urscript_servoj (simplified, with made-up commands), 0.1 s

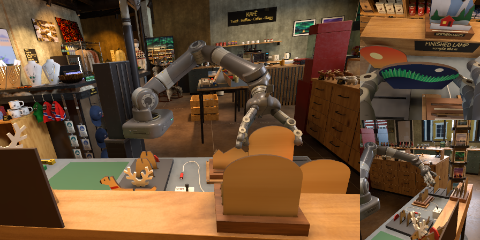R joints -40 55 -74 101 -1 41 144, 625 -297 174, 9 -76 -64, -99 -11 0, 133, tips 0 -81 176, 30 96 176, 0 75 179, -30 96 176. Torso joints 728. Base. Camera 504 -911 454, -26 91 -32, 97 25 -8
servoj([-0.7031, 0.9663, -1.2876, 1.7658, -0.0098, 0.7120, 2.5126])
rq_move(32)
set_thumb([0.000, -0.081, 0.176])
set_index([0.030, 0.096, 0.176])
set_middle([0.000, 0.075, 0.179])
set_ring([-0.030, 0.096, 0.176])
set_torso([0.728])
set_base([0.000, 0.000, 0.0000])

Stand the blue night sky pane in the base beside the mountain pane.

servoj([-0.8137, 0.9135, -1.3441, 1.9369, -0.0319, 0.6375, 2.5511])
rq_move(58)
set_thumb([0.000, -0.046, 0.179])
set_index([0.030, 0.095, 0.176])
set_middle([0.000, 0.024, 0.177])
set_ring([-0.030, 0.095, 0.176])
set_base([0.000, 0.000, -0.0001])
